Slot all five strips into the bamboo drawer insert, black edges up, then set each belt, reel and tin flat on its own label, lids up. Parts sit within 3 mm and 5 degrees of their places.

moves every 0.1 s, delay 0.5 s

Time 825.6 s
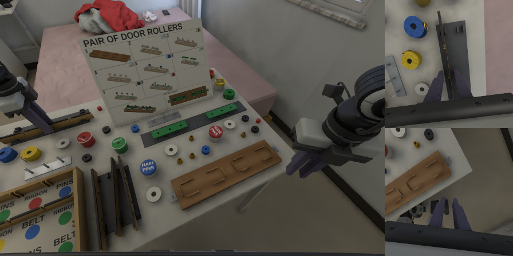C552 R567607296500600500597500474021e631534258 L370624347500600500458500591030e378538275 E500552

hold
hold
hold
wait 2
L500495500
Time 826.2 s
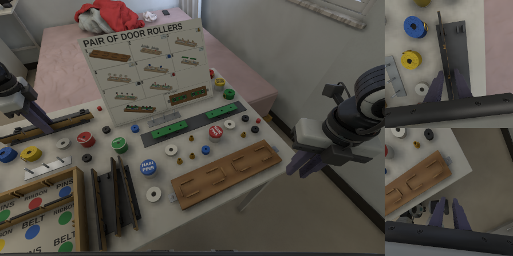C552 R567607296500600500597500474021e631534258 L370624347500600500458500591027e378538274 E500552

L500486500
L500473500
L500461500
L500452500
L500449498
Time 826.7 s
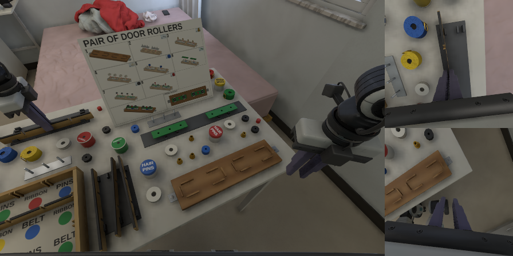C552 R567607296500600500597500474021e631534258 L370624347500600500458500591005e378538274 E500552

L504456489499504500500
L509470472499510500500e484488471
L512484459500515500500e478494460
L515495452500518499500
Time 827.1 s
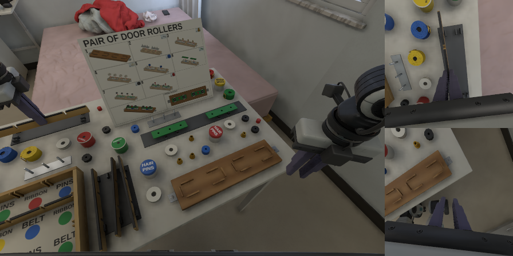C552 R567607296500600500597500474021e631534258 L370613347500600501458499591005e377533273 E500552

L516501450499518499500
L516503449498518499500
L516503449499519499500
L516502450499519499500
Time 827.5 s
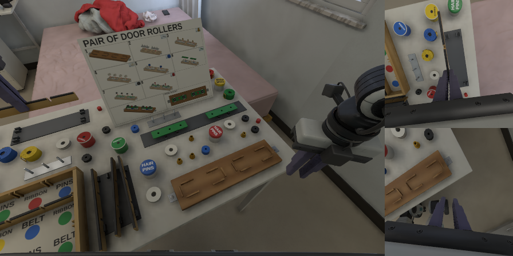C552 R567607296500600500597500474021e631534257 L372595341499600501464499593005e373527266 E500552

L516505451499518500500
L515511452499517500500
L512520460499514499500
L507530476499509499500
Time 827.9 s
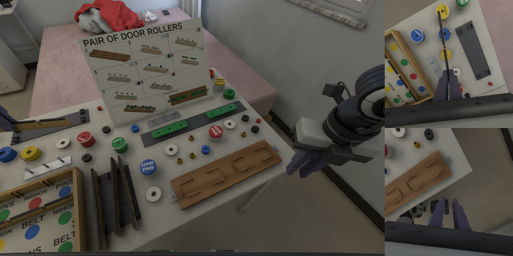C552 R567607296500600500597500474021e631534258 L378593320500600501491499600005e364530246 E500552

L504532489
L501525497499501500500
L500515500
L500507500
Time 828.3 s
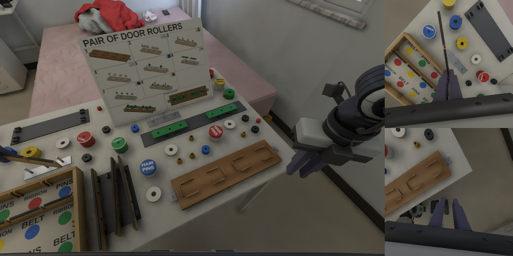C552 R567607296500600500597500474021e631534258 L385596299500600501518499598005e362537227 E500552

hold
hold
hold
B500500503
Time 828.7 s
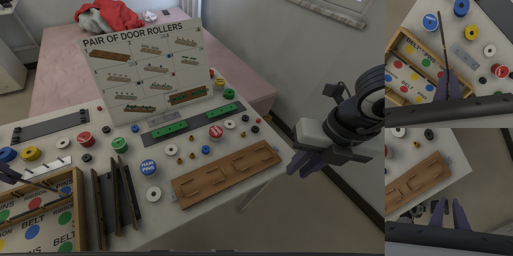C552 R567607296500600500597500474021e631534257 L387608292500600500526500597005e362539221 E500552

B500500511
B500500523
B500500535
R499500500 L499500499 B500500546
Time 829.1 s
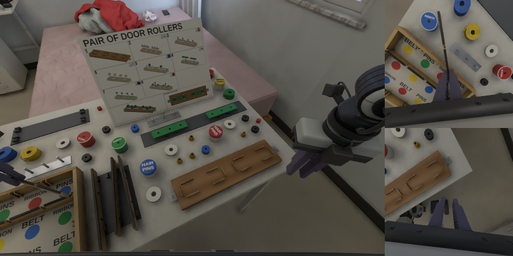C552 R567607296500600500597500474021e631534258 L387610292500600500526500597005e362539221 E500552

B500500556
B500500564
R500500501 B500500570
L500500499 B500500574
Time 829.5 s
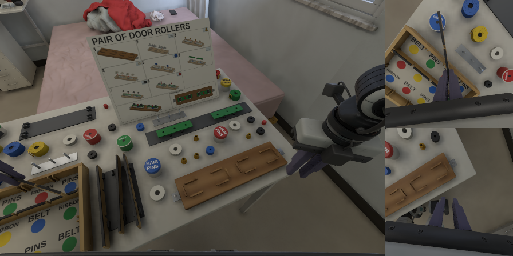C552 R567607296500600500597500474021e632534256 L387610292500600500526500597005e362539223 E500552

B500500576
B500500575
B500500573
B500500570
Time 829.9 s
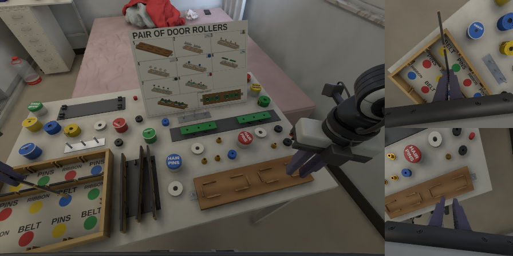C552 R567607296500600500597500474021e632534254 L387610292500600500526500597005e362539224 E500552

B500500564
B500500556
B500500547
L500499501 B500500536
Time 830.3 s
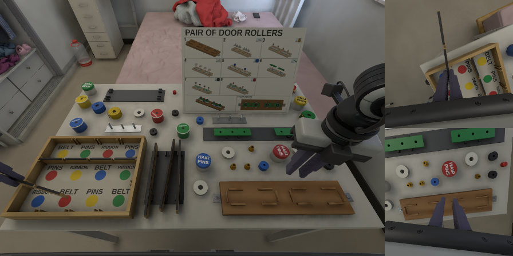C552 R567607296500600500597500474021e632534254 L387610292500600500526500597005e362539224 E500552

B500500524
R501500499 L501500501 B500500512
L501500501
hold
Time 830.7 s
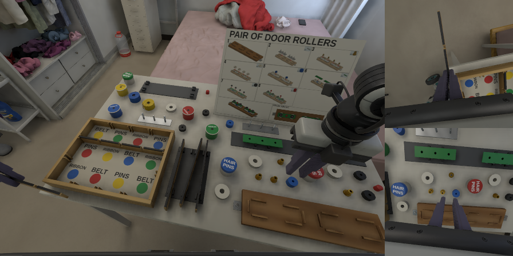C552 R567607296501600500597500474021e632534256 L387610292500600500526500597005e362539223 E500552

hold
hold
L501500500
L509500503
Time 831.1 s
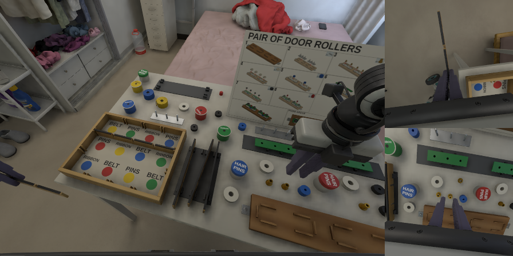C552 R567607296501600500597500474021e631534258 L387610292500600500526500597005e362539221 E500552

L519500506
L531500511
L541500514
L547500516
L549500516
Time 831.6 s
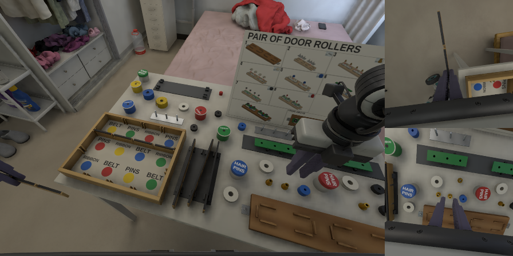C552 R567607296500600500597500474021e631534258 L387610292500600500526500597005e362539221 E500552

L549499517
L549499517e514488548
L549500517e519487549
L548500516
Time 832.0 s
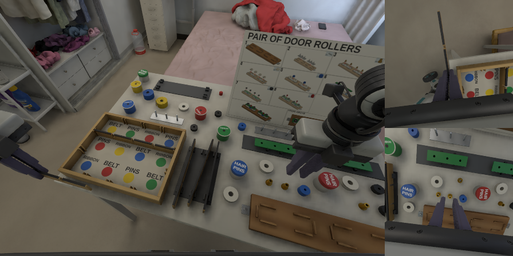C552 R567607296500600500597500474021e631534258 L402610297500600500526500597005e362536232 E500552

L544500514
L538500513
L529499510
L519500506
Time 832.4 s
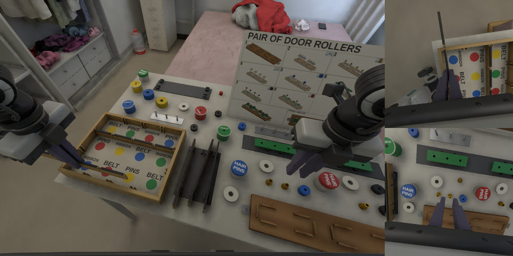C552 R567607296501600500597500474021e631534258 L424609304500600500526500597005e367531253 E500552

L509500503
hold
hold
L500500500
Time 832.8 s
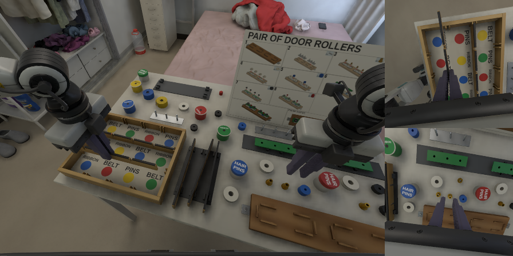C552 R567607296500600500597500474021e631534258 L442609311500600500526500597005e377528272 E500552

hold
L501504500499501498500
L502508501499501496500
L501510501
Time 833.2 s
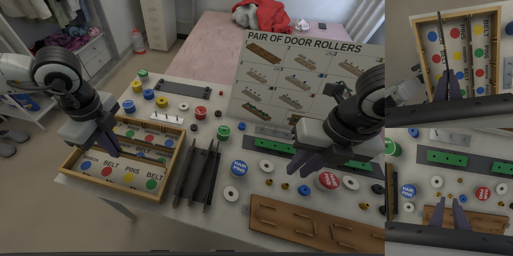C552 R567607296500600500597500474021e631534258 L446609312500600500526500597005e381528277 E500552

L500509500
L498507500
L497504501
L498504501500500501500
L499506500501500502500
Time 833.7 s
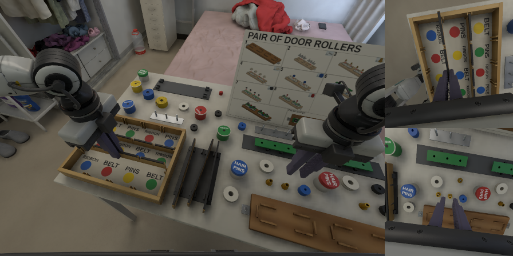C552 R567607296500600500597500474021e631534257 L446611312503600499527500596005e380529276 E500552

L499511500501500503500
L500515500
L500516500500500501500
L500513499
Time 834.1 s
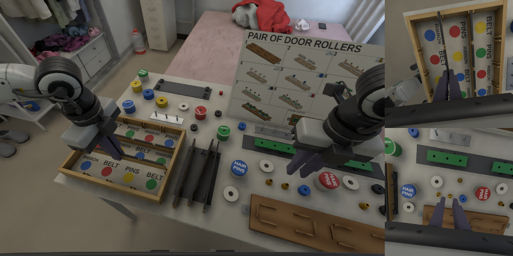C552 R567607296500600500597500474021e631534258 L446614312504600499527500596005e380531276 E500552

L501507500
hold
L500501500
hold
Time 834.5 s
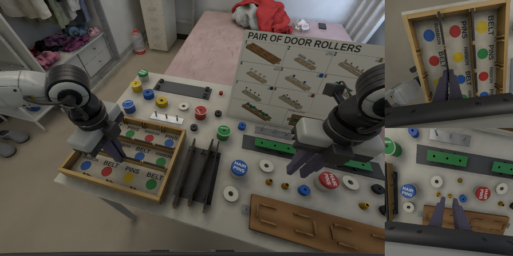C552 R567607296500600500597500474021e631534258 L446618312501600500527500596005e381532278 E500552

L500501499500500500514
hold
hold
hold
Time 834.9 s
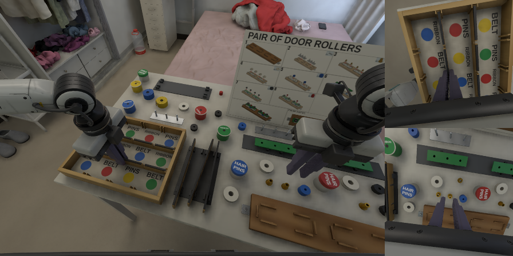C552 R567607296500600500597500474021e631534258 L446622312500600500527500596005e382533279 E500552

L500498500
L500490500e501493500
L500481501e500488499
L502471500500502500500
L505466499500505500510
L510473498500510500500
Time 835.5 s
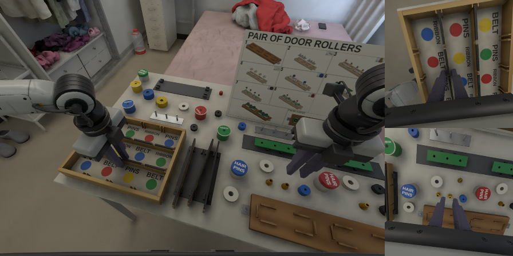C552 R567607296500600500597500474021e631534258 L446622312500600500527500596019e382534279 E500552

L515484497500515500500
L518493497500518500500
L519498497499519500500
L518501497499519500500
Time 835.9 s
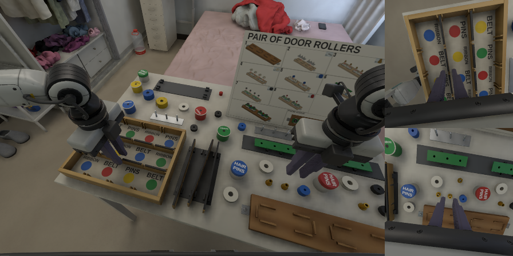C552 R567607296500600500597500474021e631534258 L446615312500600500528500596019e381530278 E500552

L518501497500518500500
L518501497501518500500
L519501497500519500500e513497511
L519501496500519500500e515496511
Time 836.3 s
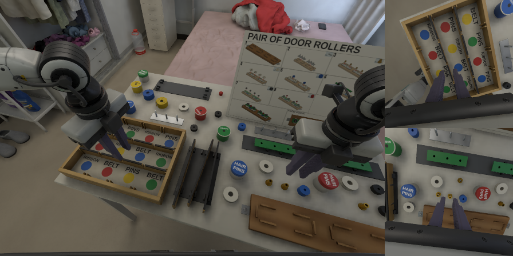C552 R567607296500600500597500474021e631534258 L452607311500600500547499588029e384527280 E500552

L518500497500518500500
L518500497500518500500
L518501497500518500500
L519501496500518500500
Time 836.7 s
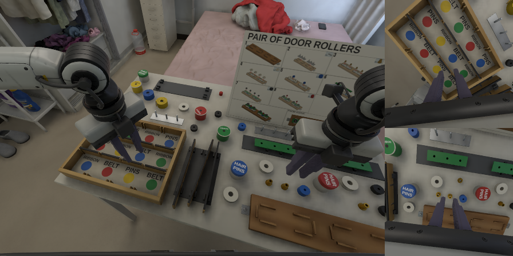C552 R567607296500600500597500474021e631534258 L460607309500600500570500571029e390527286 E500552

L519501496500518499500
L518501497500519499500
L518501497500519500500
L518500497500518500500
